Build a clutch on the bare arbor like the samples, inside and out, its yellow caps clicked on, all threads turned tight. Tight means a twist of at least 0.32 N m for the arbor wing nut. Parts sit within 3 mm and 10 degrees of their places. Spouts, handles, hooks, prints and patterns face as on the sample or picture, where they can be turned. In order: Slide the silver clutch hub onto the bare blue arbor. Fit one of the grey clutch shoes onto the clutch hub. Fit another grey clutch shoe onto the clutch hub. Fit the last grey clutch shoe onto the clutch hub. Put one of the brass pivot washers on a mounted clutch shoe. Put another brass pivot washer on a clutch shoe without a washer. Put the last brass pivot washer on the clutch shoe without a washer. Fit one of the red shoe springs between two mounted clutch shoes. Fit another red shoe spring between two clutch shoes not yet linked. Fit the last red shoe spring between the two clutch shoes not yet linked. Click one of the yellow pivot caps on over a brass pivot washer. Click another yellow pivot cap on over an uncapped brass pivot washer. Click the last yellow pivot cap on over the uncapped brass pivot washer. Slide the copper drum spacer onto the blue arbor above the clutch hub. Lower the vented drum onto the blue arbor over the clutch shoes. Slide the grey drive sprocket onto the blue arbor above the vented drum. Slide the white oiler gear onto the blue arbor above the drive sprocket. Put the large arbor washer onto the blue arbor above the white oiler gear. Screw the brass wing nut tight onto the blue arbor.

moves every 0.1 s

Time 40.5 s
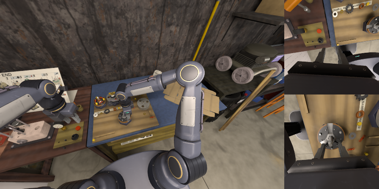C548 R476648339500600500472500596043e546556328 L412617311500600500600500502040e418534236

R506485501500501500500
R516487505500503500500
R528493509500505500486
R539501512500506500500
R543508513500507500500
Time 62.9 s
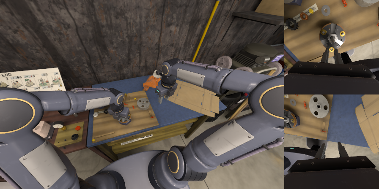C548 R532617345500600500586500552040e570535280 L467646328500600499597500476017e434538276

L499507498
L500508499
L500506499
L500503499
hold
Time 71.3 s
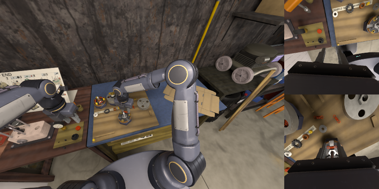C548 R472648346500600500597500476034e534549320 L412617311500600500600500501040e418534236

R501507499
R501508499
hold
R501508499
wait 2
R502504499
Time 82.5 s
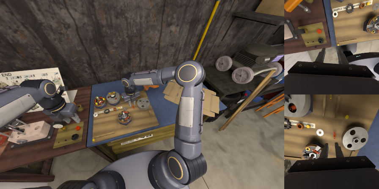C548 R482647360500600499588500548021e545555327 L412617311500600500600500501040e418534236

R504526513501505500500
R502517506
R501508502
hold
R500499499500501500500
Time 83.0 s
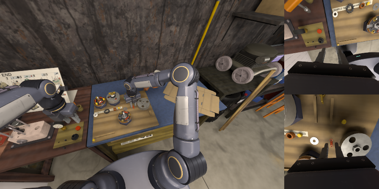C548 R483656364500600500590500544021e543559330 L412617311500600500600500501040e418534236

hold
hold
hold
R500505498
R500509498
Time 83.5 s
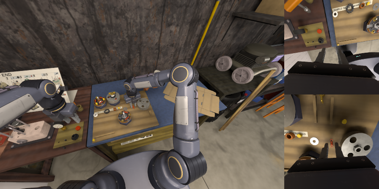C548 R483657364500600500590500543021e542559331 L412617311500600500600500501040e418534236

R500511499
R500509499
R501506499
R501503499
hold
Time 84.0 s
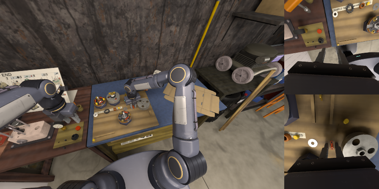C548 R483661364500600500590500543021e541561332 L412617311500600500600500501040e418534236

hold
R501499500500500500479
hold
hold
R500500499
hold
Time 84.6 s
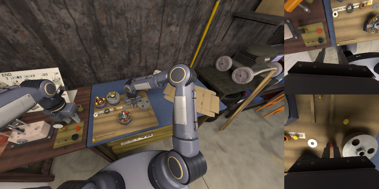C548 R483661364500600500590500543009e541561332 L412617311500600500600500501040e418534236

hold
hold
hold
R501494499
R500487498
R498478495
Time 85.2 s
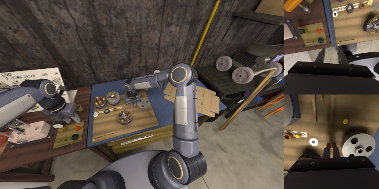C548 R483657363500600500590500543008e542560331 L412617311500600500600500501040e418534236

R494472491500501500500
R488466482500502500500
R484462475500503500500e499484485
R481462470500504500500
R479466468500504500500
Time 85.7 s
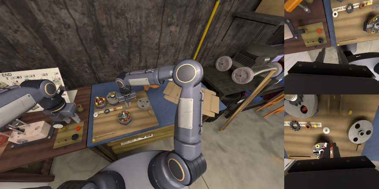C548 R474639352500600500592500538008e541551323 L412617311500600500600500501040e418534236

R476472465500504500500
R476480463500505500500
R479499468500504500500
R485517476499503500500
R492524486
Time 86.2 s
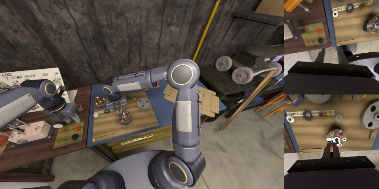C548 R464637336501600499595499532008e534547318 L412617311500600500600500501040e418534236

R497520494
R500510499501500501500
hold
R501499499
R501499499
hold
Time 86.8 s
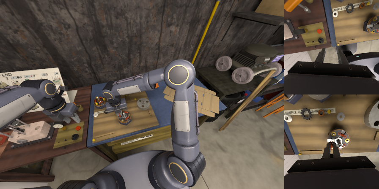C548 R463641335500600500595500532008e532549319 L412617311500600500600500501040e418534236

hold
hold
R501509500
R500518500
R500516500
R500508499
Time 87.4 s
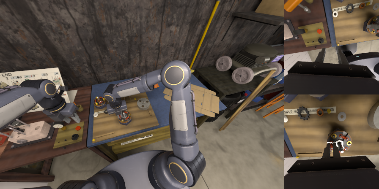C548 R463647335500600500595500531008e530550321 L412617311500600500600500501040e418534236

R501504499
R501503499
R501505500e500505505
R501507500
R501508499
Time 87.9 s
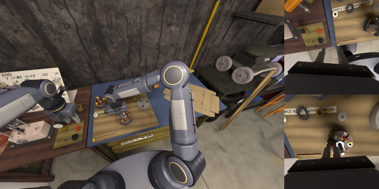C548 R463649336500600500595500532008e530552322 L412617311500600500600500501040e418534236

R501508499
hold
hold
R501504499
R501500499499500500510
R501500499499500500505
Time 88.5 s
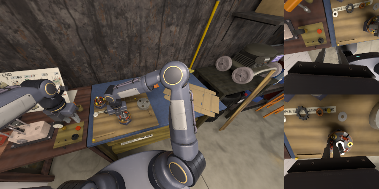C548 R463649336501600500595499532008e530552322 L412617311500600500600500501040e418534237

R501500499
hold
hold
hold
R502498499
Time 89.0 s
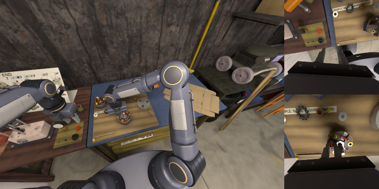C548 R463649335500600500595500532013e530552322 L412617311500600500600500501040e418534236

R501492499
R501484499
R501474500
R502469502
R507470512500499500500
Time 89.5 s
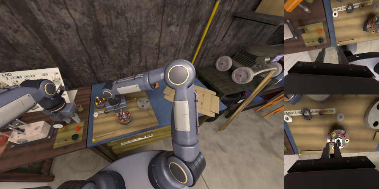C548 R463639336500600500595500532013e533548319 L412617311500600500600500501040e418534236

R513476525500498500511
R517491536500497500500
R520504541500497500500
R521512542500497500500
R520514542501497500500
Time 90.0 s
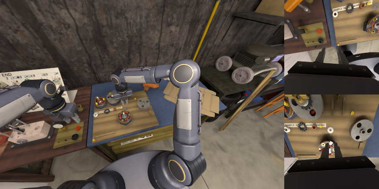C548 R472636355500600499593500536023e539551323 L412617311500600500600500501040e418534236

R519517540501497500500e507518519
R520519541500497500500
R519521539500497500500
R518523536501497500500
R515524531501498500500
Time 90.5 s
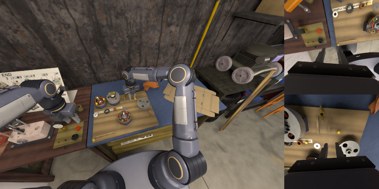C548 R482647377501600499591500542024e541562333 L412617311500600500600500501040e418534236

R511522524501498501500
R508518515
R505513507
R502507503500500500500
hold
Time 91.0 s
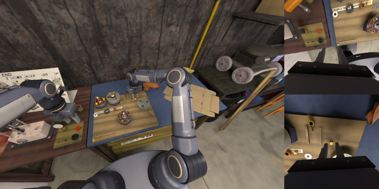C548 R486656385500600500590500543024e541568337 L412617311500600500600500501040e418534236

hold
hold
hold
R500504498
R499509498
R500510498
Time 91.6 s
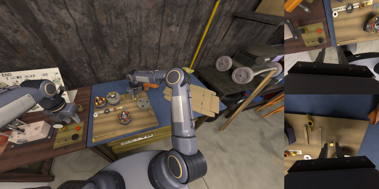C548 R485659384500600499590500543024e540569338 L412617311500600500600500501040e418534236

R500508499
R500505499
R500503499
hold
hold
R501499500500500500476
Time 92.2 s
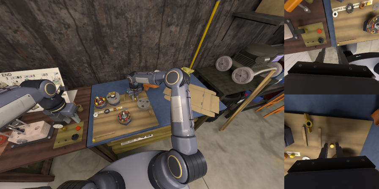C548 R485661384500600500590500543024e540570338 L412617311500600500600500501040e418534236

hold
hold
hold
hold
hold
R500494499
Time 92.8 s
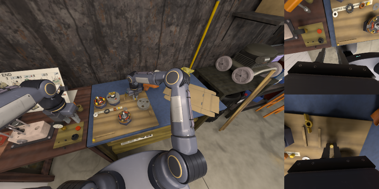C548 R485661385500600499590500543012e540570338 L412617311500600500600500501040e418534236

R500487497
R499483490
R498482481
R496481469
R494479459
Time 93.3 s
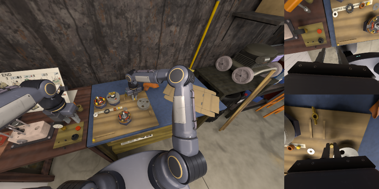C548 R484653377500600500590500543012e542563333 L412617310500600500600500501040e418534236

R493481455e506479482
R493482454e506481482
R493483453e504480481
R493484454e502481481
R493486458e501485483
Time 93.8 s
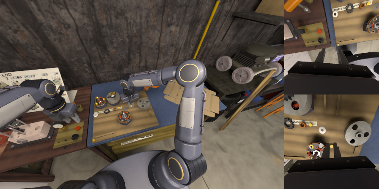C548 R480643352500600500590500543012e545551322 L412617311500600500600500501040e418534236

R495489465e501489487
R497492474
R498496483
R499499491
R500499497
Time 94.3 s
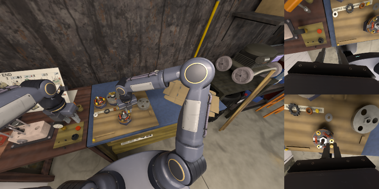C548 R478640340500600500590500543012e545547318 L412617311500600500600500501040e418534236

hold
hold
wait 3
R501509499
R501518499
R501516499
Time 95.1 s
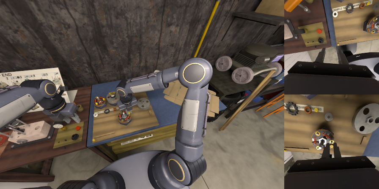C548 R478644340500600499590500543012e544548319 L412617311500600500600500501040e418534236

R501509500
R501505499
R500505499
R500505499
R501505499
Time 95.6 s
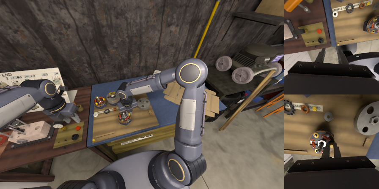C548 R478648340500600499590500543012e542549320 L412617311500600500600500501040e418534236

R501507499
R501508499
R500508499
hold
hold
R500510499
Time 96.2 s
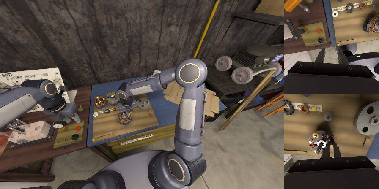C548 R478648340500600500590500543012e542549321 L412617311500600500600500501040e418534237

R500512499
hold
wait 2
R500505499
R500499499500499500510
R500498499500499500505
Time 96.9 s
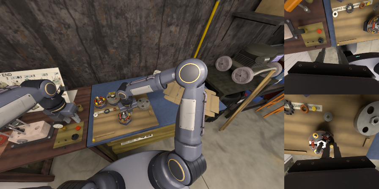C548 R478648340500600500590500544012e542549320 L412617311500600500600500501040e418534237

hold
hold
hold
hold
R500498499
R500492499
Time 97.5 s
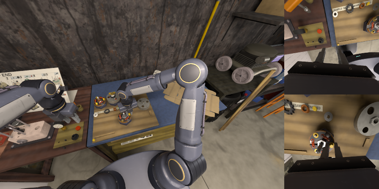C548 R478648340500600500590500544017e542549320 L412617311500600500600500501040e418534236

R500483499
R500474500500499500500
R497469503500497500500
R491473509500491500500
R484481515500486500508e493508511
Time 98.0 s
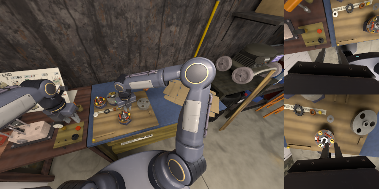C548 R476635342500600500587500550017e544546317 L412617311500600500600500501040e418534236

R480496518500483500500
R481510518500483500500
R480518518501482500500
R481522517501482500500
R480526517500482500500
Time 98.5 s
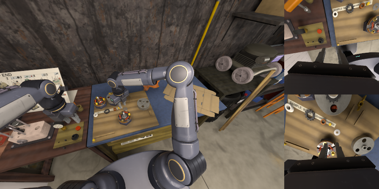C548 R465640352500600500566500575025e535556327 L412617311500600500600500501040e418534236

R481528517500483501500
R483528516501484501500
R486526514501486500500
R490519510500490500500
R494513506500494501500
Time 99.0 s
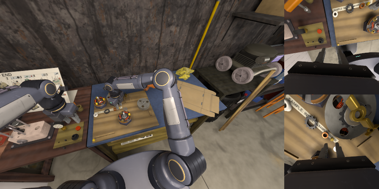C548 R456654360501600499543500590025e525568335 L412617311500600500600500501040e418534236

R498506502
R500502500
hold
hold
hold
R501504499
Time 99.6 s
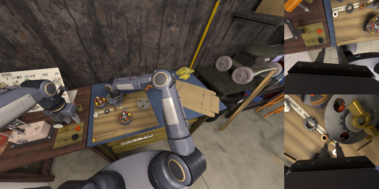C548 R455656361500600500541500591025e524570336 L412617311500600500600500501040e418534236

R501508499
R501510500
R501508500
R501506499
hold
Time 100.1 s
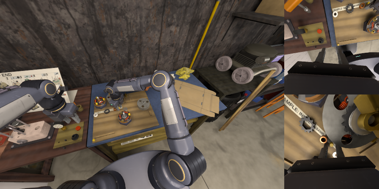C548 R455661361500600499541501591025e524572337 L412617311500600500600500501040e418534236

R500501499
R500500500500500500475
hold
R501499499
hold
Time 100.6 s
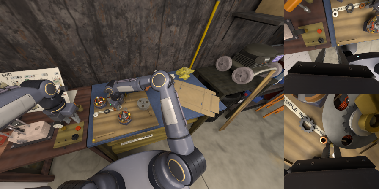C548 R455661361500600499541501591013e523572337 L412617311500600500600500501040e418534236

hold
hold
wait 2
R501493499e502501501
R501486499
R501478499
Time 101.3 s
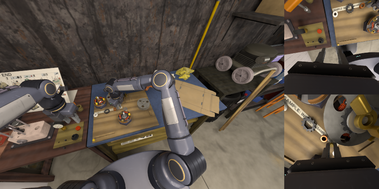C548 R455657361500600499541501591012e525571337 L412617311500600500600500501040e418534236

R502472496500499500500
R506466486500496500500
R511462475500492500500
R515464467500490500500
R516470462500489500500
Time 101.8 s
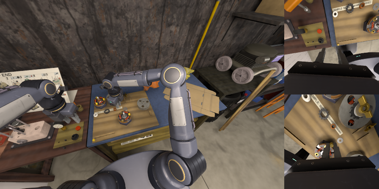C548 R460639349499600500529500596012e532559330 L412617311500600500600500501040e418534236

R518477458500487499500e522480485
R518484456500487499500
R517497460499488500500
R514509468499490500500
R508515481499494500500
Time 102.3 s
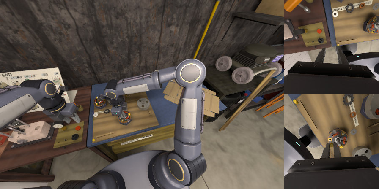C548 R468636330500600500508500600012e541551323 L412617311500600500600500501040e418534236

R503515492500498500500
R501509497
R501502498
hold
hold
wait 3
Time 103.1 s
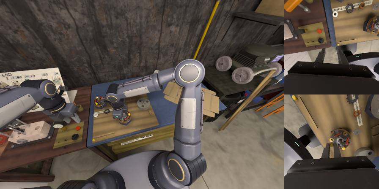C548 R469640329500600500508500600012e541551323 L412617311500600500600500501040e418534236

R500510500500499500500
R500519500
R500517500
R501509499
R501505499
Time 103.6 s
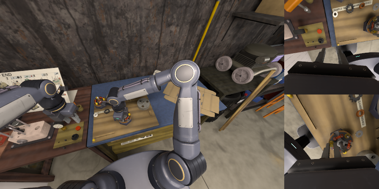C548 R468646329500600500507500600012e539554325 L412617311500600500600500501040e418534236

R501505499
R501505499
R500505499
R501506500
R501508500
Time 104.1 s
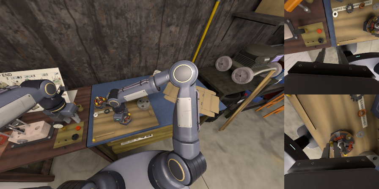C548 R468648329500600500507500600012e538554326 L412617311500600500600500501040e418534237

R501509500
R501511500
hold
hold
R502505500
R502499500499500500510
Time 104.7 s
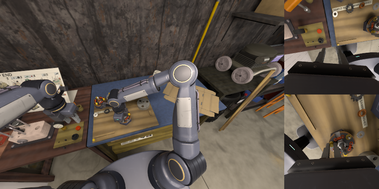C548 R468648329500600500507500600012e538554326 L412617311500600500600500501040e418534237

R501498500500500500505
hold
hold
hold
hold
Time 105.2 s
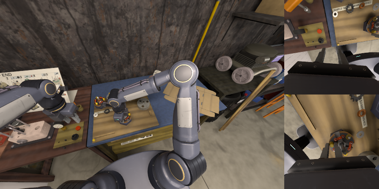C548 R468648329500600500507500600017e538554326 L412617311500600500600500501040e418534236

R501498499 L501501498
R501492499e504500500 L505509496
R502484500 L509519492500501500484
R505476501500502500500 L514531489500503500500
R511472502500505500500 L517541485500503500500
